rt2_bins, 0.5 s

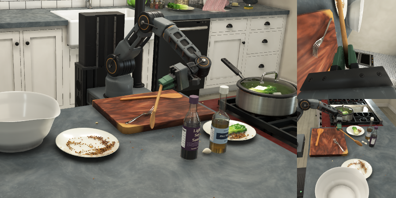R 544 -53 1083, -5 -95 -30, 15 -31 94, 11. Camera 2032 -1020 1638, -81 49 -33, 50 86 5

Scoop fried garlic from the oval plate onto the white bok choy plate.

0 165 59 112 133 115 75 255
